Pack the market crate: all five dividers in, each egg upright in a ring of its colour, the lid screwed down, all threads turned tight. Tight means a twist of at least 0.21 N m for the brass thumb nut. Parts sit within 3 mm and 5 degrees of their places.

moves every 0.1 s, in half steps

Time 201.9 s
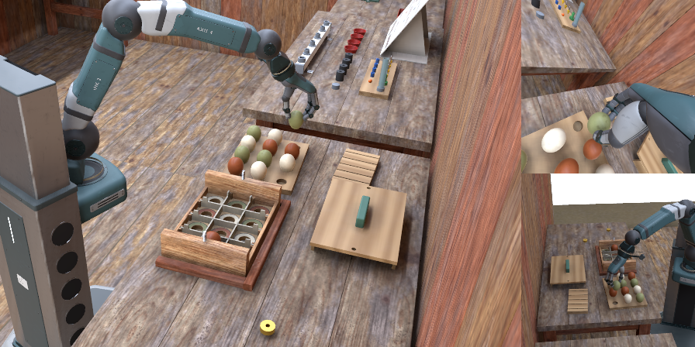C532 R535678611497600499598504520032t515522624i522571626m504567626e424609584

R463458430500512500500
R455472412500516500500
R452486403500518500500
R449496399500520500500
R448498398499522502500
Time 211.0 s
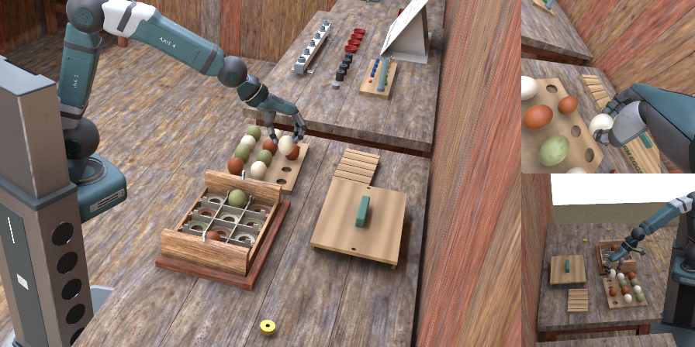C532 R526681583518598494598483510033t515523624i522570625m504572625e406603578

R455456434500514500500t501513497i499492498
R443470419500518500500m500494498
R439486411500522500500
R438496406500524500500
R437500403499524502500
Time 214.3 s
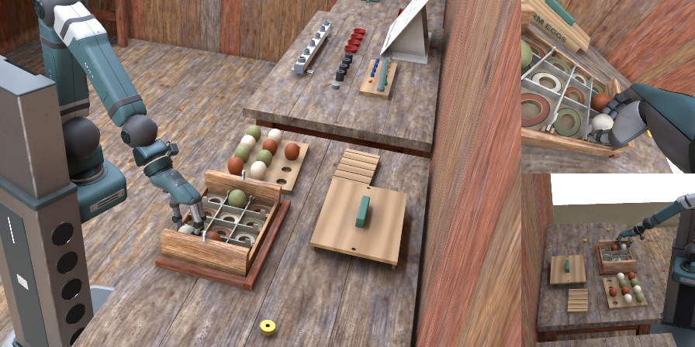C532 R471698503509598482576482437033t515523624i521570625m503571625e390602578

Rt500507499i500496500m501497500
Rt500502500i500499500m500499500
Rt500499500i500501500m500501500
Rt500497500i500503500m500503500
Ri500503500
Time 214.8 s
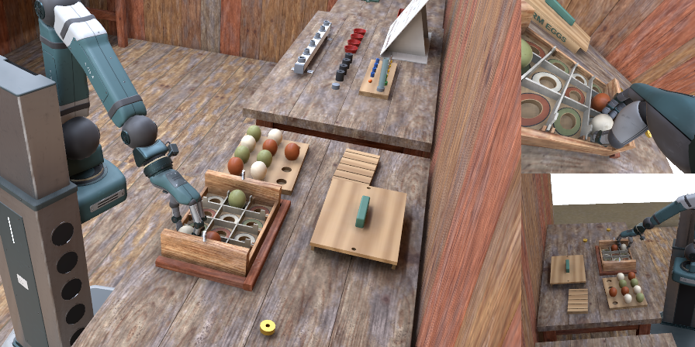C532 R471699503509598482576482437037t515520625i522572626m504574626e390602578

hold
Ri500502500
hold
R500498500
R500486500
R500470500
R501452503500498500500
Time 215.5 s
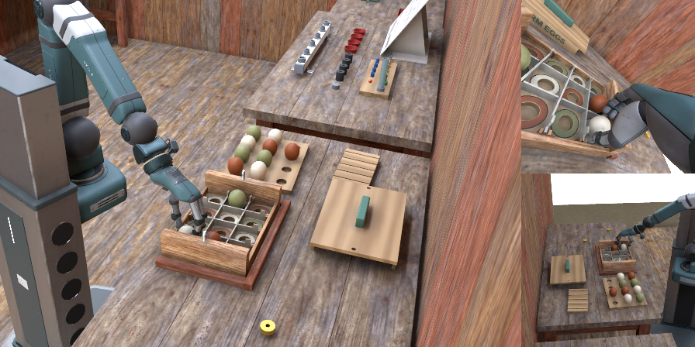C532 R471696503509598482576482437040t515519624i522574626m504575626e389602580

R505442511t500498500i499502500m500501500
R519452532506494499500
R533472558510492499500
R546488579514488497500
R553496593516486498500
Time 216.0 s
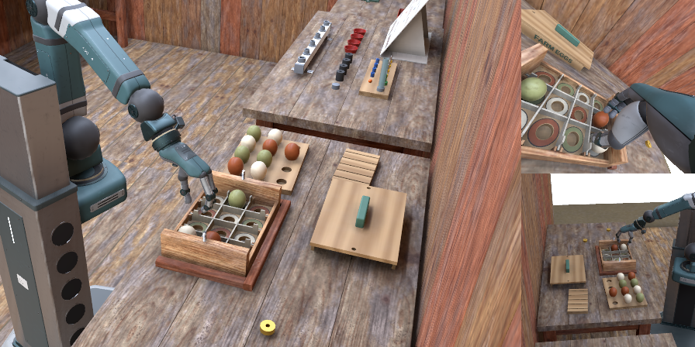C532 R477686514510599489580485441043t515518624i521576626m504576626e383602584

R556500600517484499500
R559502599517486499500
R561502603517486499500
R560500605518484502500
R560500605517486504500
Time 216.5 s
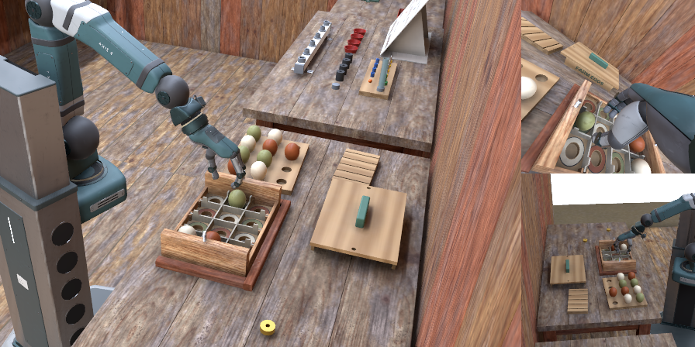C532 R491686540510599504587493451043t515517624i521576626m504576626e384602580

R562502606517486504500
R562502606517488504500
R560500605514488504500
R556500597514490504500
R547504584511492505500
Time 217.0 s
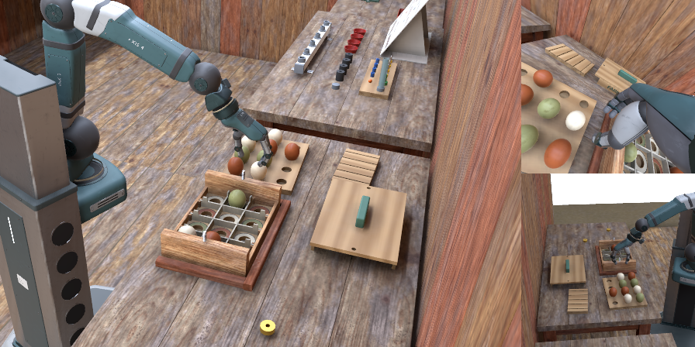C532 R506686565504598518592504461043t515517624i521576626m504576626e394602577

R531514559508496503500
R515520532504498501500
R506514513
hold
R501502503
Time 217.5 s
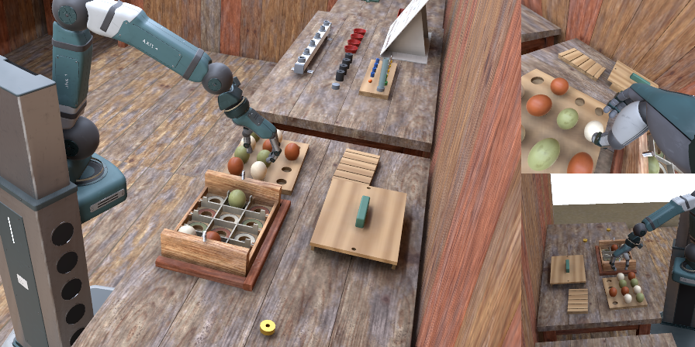C532 R510689573502598521593506463043t515517624i521576626m504576626e400602577

hold
hold
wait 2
R499514502
R499530502
R499538502
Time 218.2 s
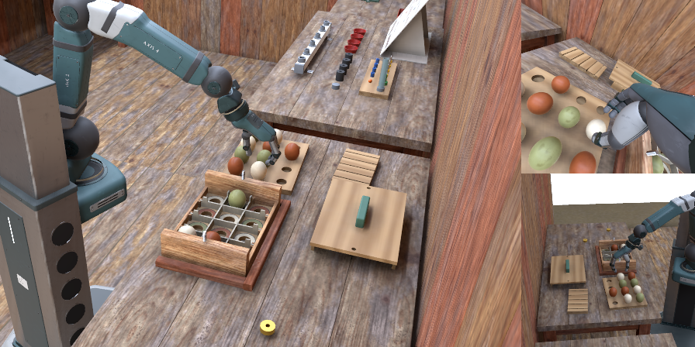C532 R510692574502598522593506463043t515517624i521576626m504576626e401602577

R500536500
R500530500
R500522500
R500512500
hold
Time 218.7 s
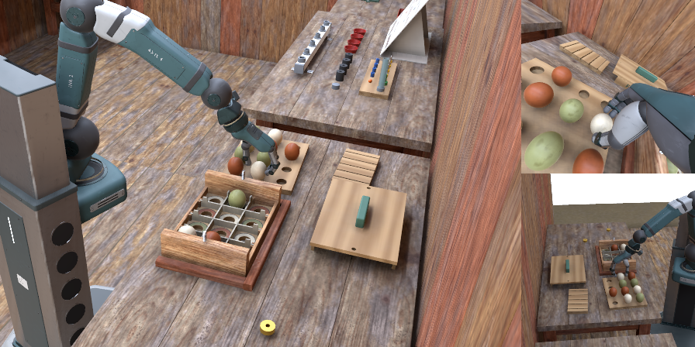C532 R510699574502598522593506463043t515517624i521576626m504576626e404603576

hold
R500500500t500506500i500494500m500494500
hold
Ri500494500m500494500
Rt500501500i500499500m500499500
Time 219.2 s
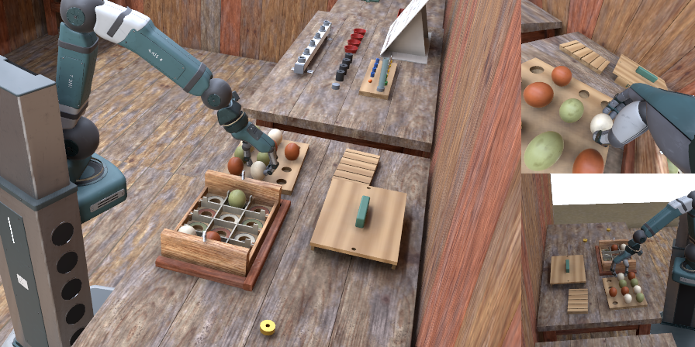C532 R510699574502598522593506463035t515521625i521571626m504571626e404603576

Rt500505499i500497499m500498499
Rt501510498i500494499m500497499
R500498500t501513497i500492498m501496498
R500480500
R498458499i500491498m500494498
R496444495t500512498
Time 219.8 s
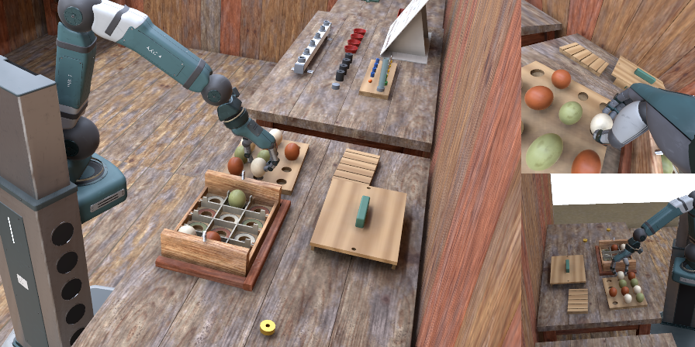C532 R510695574502598522593506463033t515522624i521570625m504571625e402603577

R492438490500502500500
R485440483499504502500
R477442473500508500500
R463450454500514500500
R451460436500518500500
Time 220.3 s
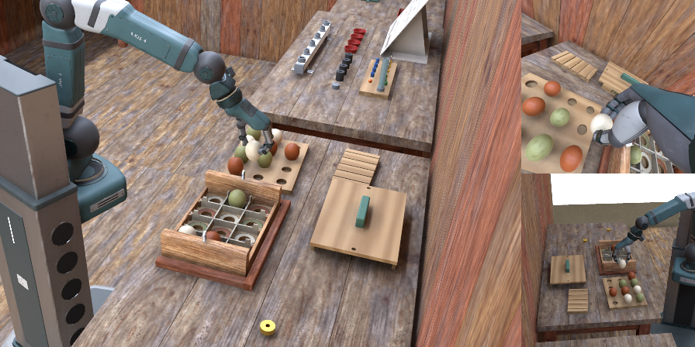C532 R505679567504598522590506457033t515522625i521570625m504570625e391602577

R441476422499522502500
R435492416499524502500
R434508418499526502500
R439522426500524500500
R452538442499518502500
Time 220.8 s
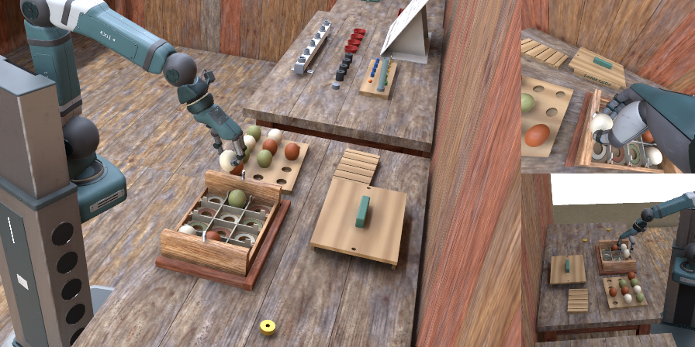C532 R489678548508597521579507439033t515522625i521570625m504570625e380603582

R464550460499512502500
R477558477
R483560489
R489552495500502500500
R495538497t502513497i500493498m501496499
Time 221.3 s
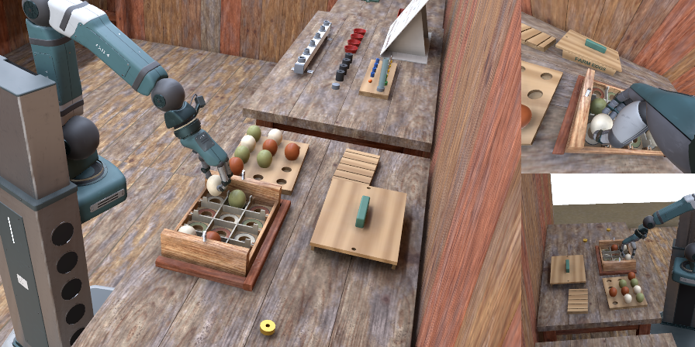C532 R483693543509598520575507434033t515522625i521570625m504570625e382602582

R498518499
hold
hold
hold
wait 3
R500506500497498501500
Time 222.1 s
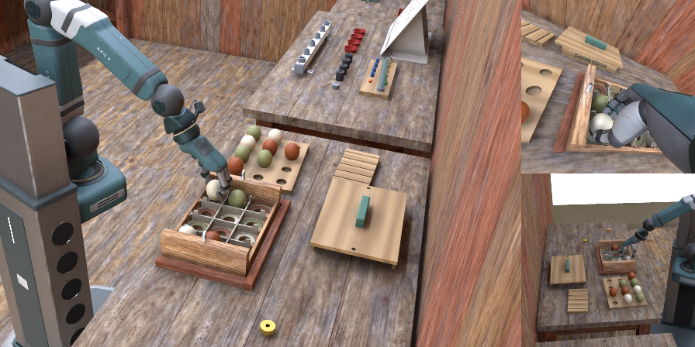C532 R483695543509598520575507434033t516522624i521570625m504570625e383602581

R500510500496496499500
R500512500496494499500
R500512500
R500512500
R500510500
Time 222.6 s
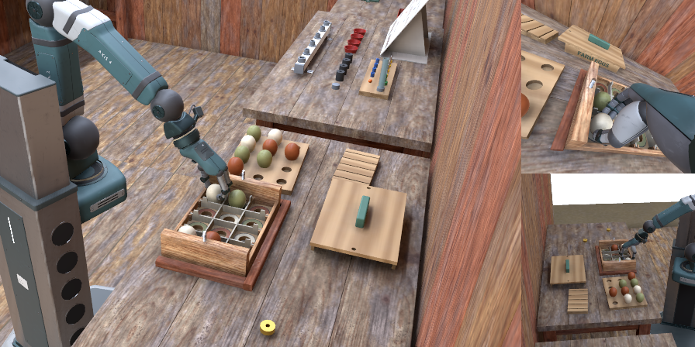C532 R483698543508598518577505436033t516522624i521570625m504570625e384602581

R500506500
Rt500509498i499494499m500496499
R500502500t500503500i500498500m500499500
Rt500499500i500501500m500501500
Rt500498500i500503500m500503500
hold
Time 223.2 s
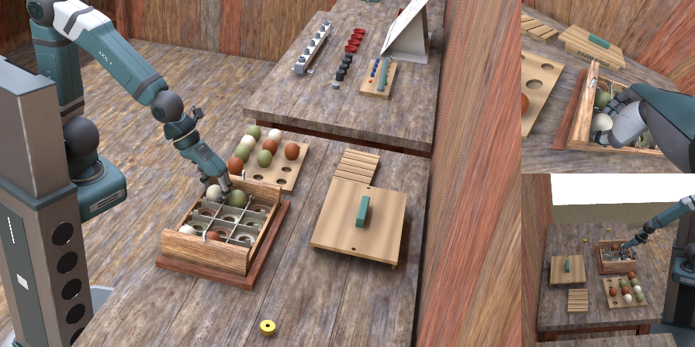C532 R483699543508598518577505436037t516520624i521572625m504572625e384602580

Rt500499500
R500498500
R500486500
R500470500m500501500
R501452503499498502500
R503440507499494502500t499498500i500502500m500503500
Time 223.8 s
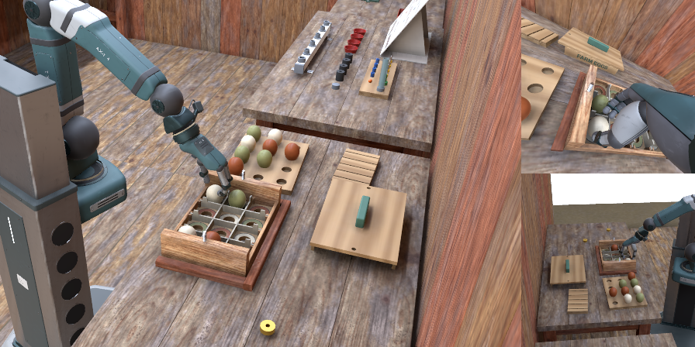C532 R483693543508598518577505437039t516519625i521573625m504574625e381602582

R507452519496486502500i500503500
R512474532492478504500
R517490543491470506500
R519496551490466508500
R518500553490464508500
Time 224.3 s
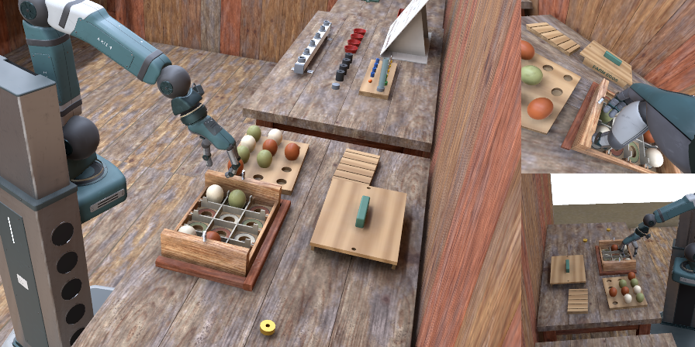C532 R486686551500599512589505455044t515517625i521576625m504576625e379603581

R520500554488464507500
R518500555488464507500
R518500555488464507500
R518500555489464505500
R517500557489464505500
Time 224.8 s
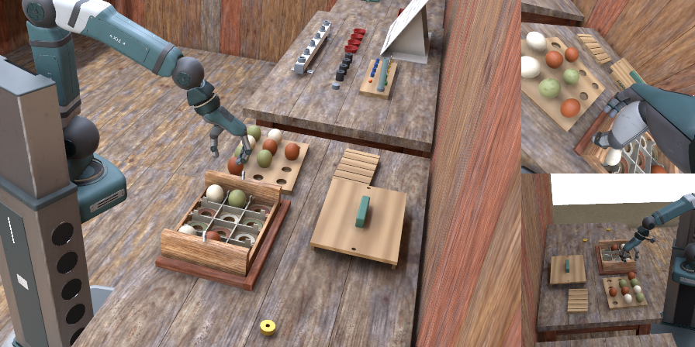C532 R490686564492600499599508486044t515517625i521576625m504576625e383602579

R517500557489464505500
R518502555488464504500
R516502552489466502500
R512502547492472502500
R508512532494482501500
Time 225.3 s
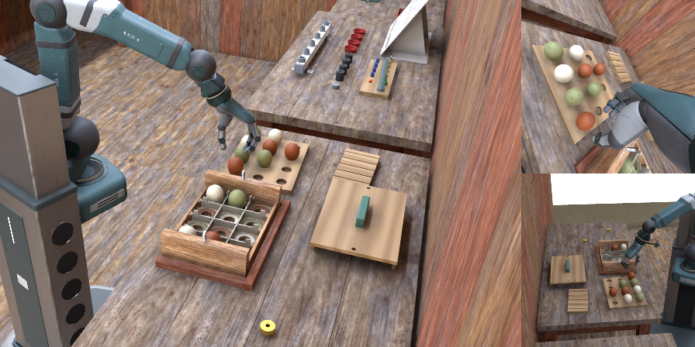C532 R494686576491599486598511516044t515517625i521576625m504576625e387602578

R504520519497490501500
R501516510
R499506504
hold
hold
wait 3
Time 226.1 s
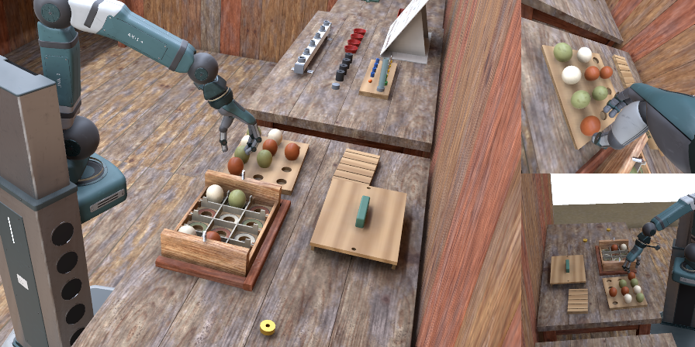C532 R494689579492598484597512521044t515517625i521576625m504576625e389602578

R501514498
R501528498
R501536498
R500536500
R500530500
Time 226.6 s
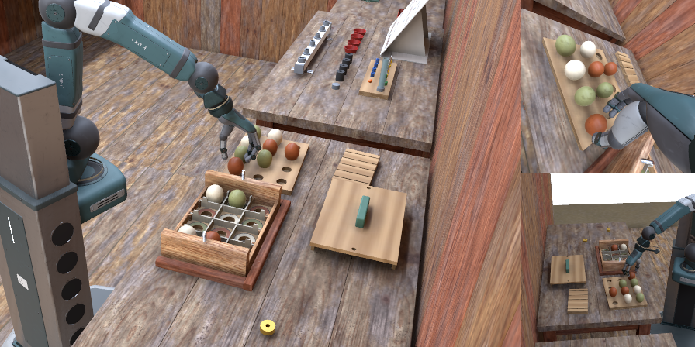C532 R495696578491598484597512520044t515517625i521576625m504576625e392602577

R500520500
R500512500
hold
hold
Rt500506500i500495500m500495500
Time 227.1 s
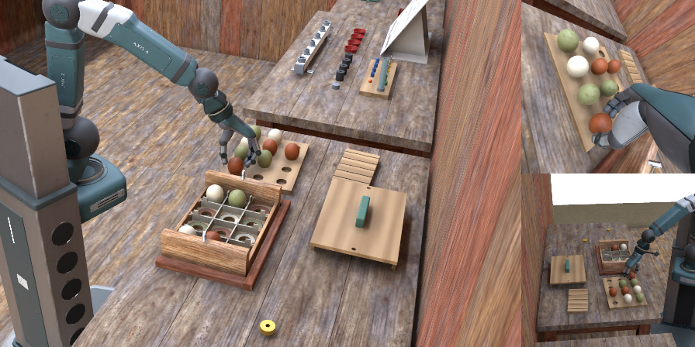C532 R495699579492598484597512520044t515517625i521576625m504576625e394602577

hold
Rt500506500m500495500
Rt500500499m500495500
Rt500499500i500501500m500495500
Rt500503500i500498500m500499500
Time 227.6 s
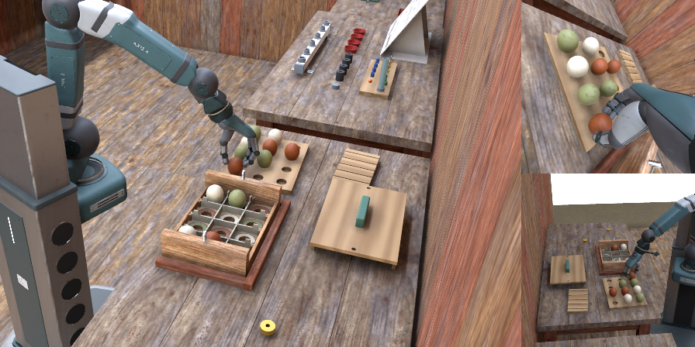C532 R495699579492598484597512520036t515520624i521573625m504570626e394602577

Rt500509499i500496499m500499499
Rm500500499
R500496500t500507499m500499499
R500478500t501507499m500498499
R501456498t501508498i499495499m500497499
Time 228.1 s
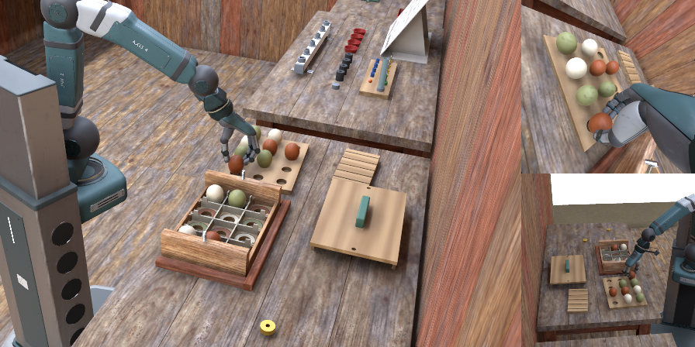C532 R495696579492598484597512520034t515523624i522572625m504571625e393602577

R503440492500502500500
R506432484500504500500t501509498i499493499m500496499
R509434475502508501500t501510498m500495499
R514440464500510500500t501511498i500492499
R524450439500514500500
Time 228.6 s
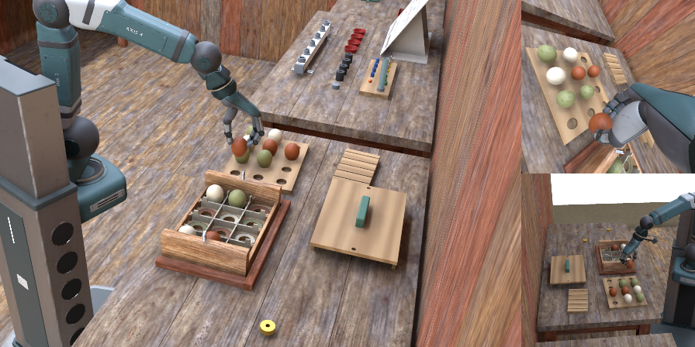C532 R497679572491598485598511514032t515523624i521571625m504570625e389602578

R532458416500520500500t500512498
R538474400500524500500
R540492392500524500500
R539510391500522500500
R535526396500520500500
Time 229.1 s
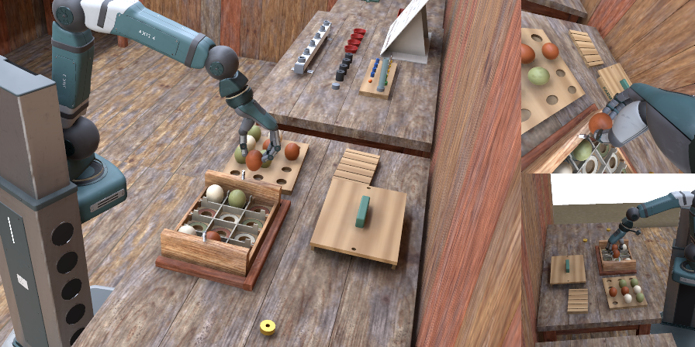C532 R507676547487598488599512493032t515524624i521571625m504570626e400602575

R526542417498514499500
R517554442498510499500
R510562463
R505564477498504499500
R501556488
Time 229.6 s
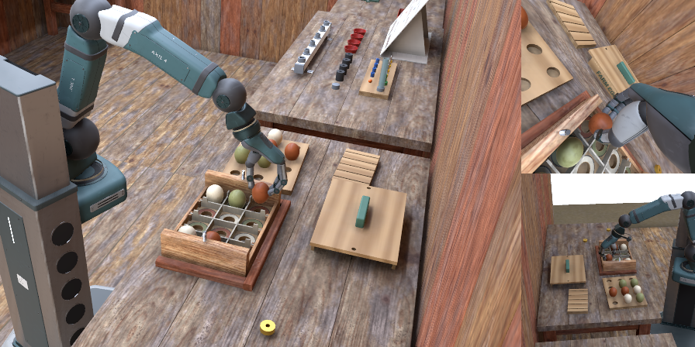C532 R511691535486598489598512486032t515524624i521571625m504570626e411605570

R498540496
R498522499
hold
hold
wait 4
R501506503498496499500
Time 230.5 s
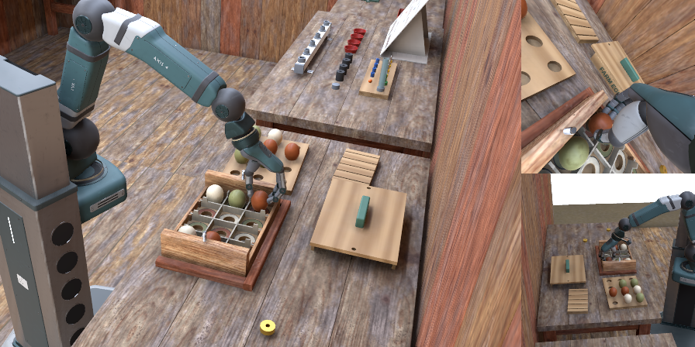C532 R511695535487598488598512486032t515524624i521571625m504570626e413605569

R499514504496494499500
R501516503
R501512503
R502506501500500500500
R500504500t500508498i500494499m500497499
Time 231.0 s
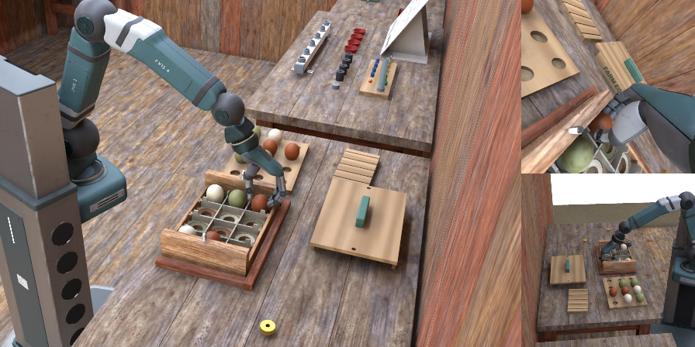C532 R511698536487598486599511489032t515524624i521571625m504570626e414605569

Rt500503500i500498500m500499500
Rt500499500i500501500m500501500
Rt500497500i500503500m500503500
Rt500497500i500503500m500503500
hold
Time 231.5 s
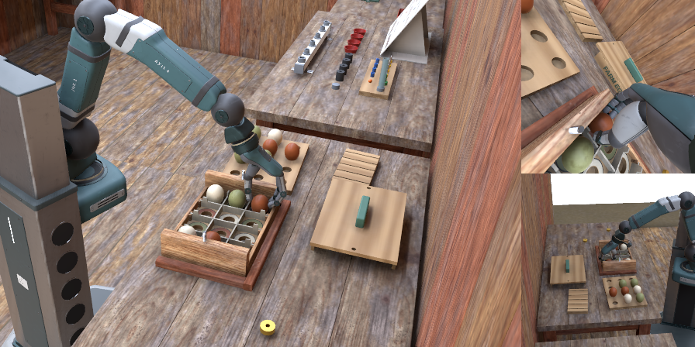C532 R511699536487598486599511489038t515520625i521574626m504573626e414605569

Ri500502500
Rm500501500
R500496500
R500486500
R500470500
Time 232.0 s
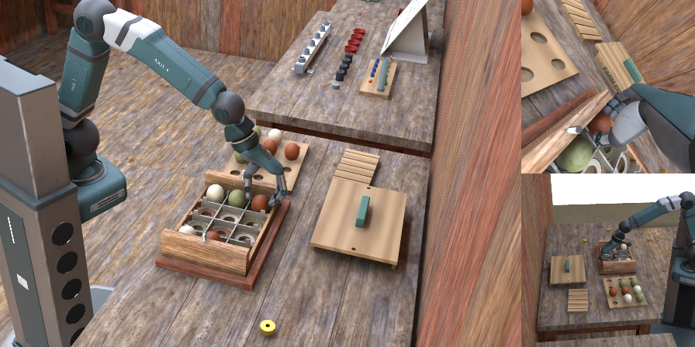C532 R511697536487598486599511489040t515520625i521576626m504575626e413605569

R501450503i500499500
R500440507500498500500t500497500i500501500m500502500
R501448534501494498500
R503466564502490497500i500501500
R504482592502486494500t501499500
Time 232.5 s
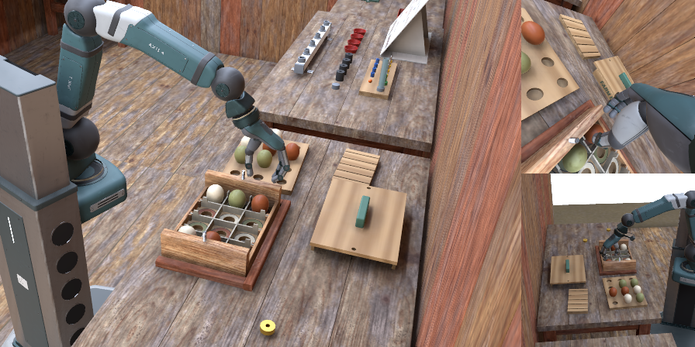C532 R512685545490599486599509494044t514517625i521577626m504576626e407604572

R503494608502482494500
R506500614503482495500
R506502617504482493500
R505502619506480494500
R505500619506480494500
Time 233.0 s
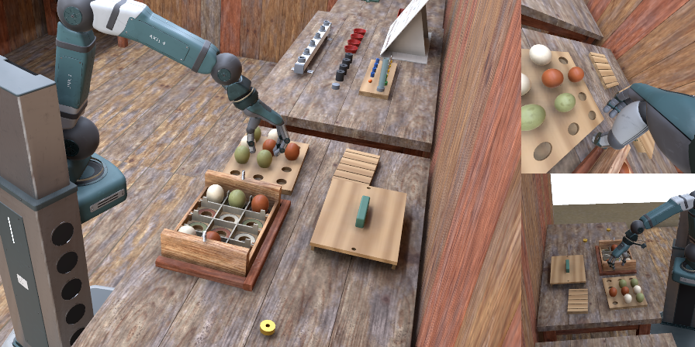C532 R513684574498599488599504512044t515517625i521577626m504577626e402603577

R505506609505482496500
R504512592505486496500
R502522562504490498500
R501526532
R501520513
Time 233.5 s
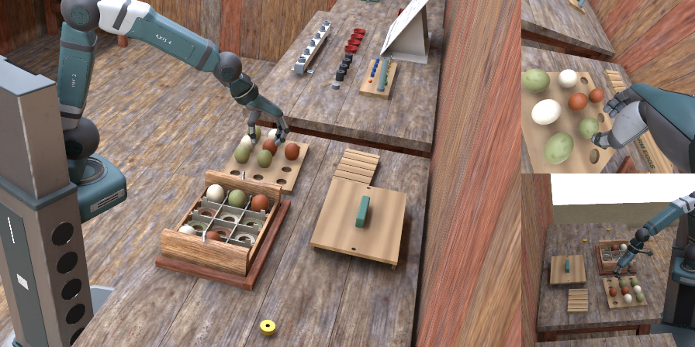C532 R514689590501600490598501521044t515517625i521577626m504577626e404603579

hold
hold
hold
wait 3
R498514499
R498528499
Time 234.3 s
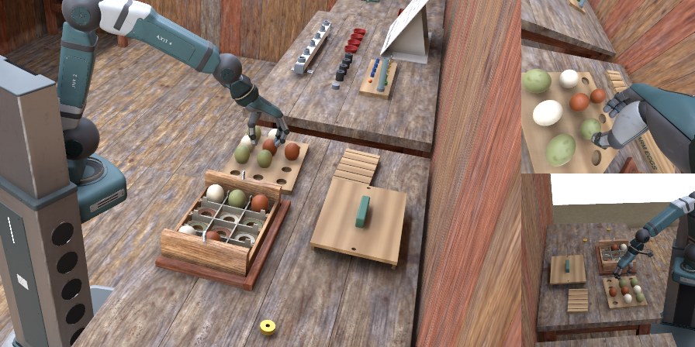C532 R514690590501600491598501521044t515517625i521577626m504577626e405603579

R498536499501500498500
R500536500
R500530500
R500520500
R498510499
